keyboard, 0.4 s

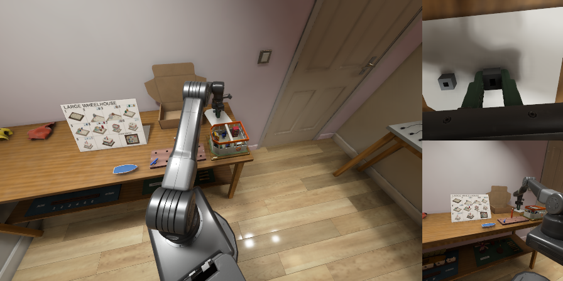R 49 690 845, 0 100 0, 39 0 -92, 22. Base. Camera 716, 0 76 65, 100 0 0

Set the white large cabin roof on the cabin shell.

> d1 r74 s7 q2 x22
